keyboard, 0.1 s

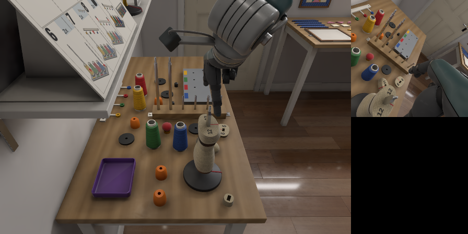R 85 286 428, 6 100 2, -2 -2 100, 96, tips 15 -11 123, 24 105 125, 6 106 125, -10 40 66, -21 39 60. Base. Camera 591, 0 63 77, 100 1 0

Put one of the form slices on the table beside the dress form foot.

> a1 f1
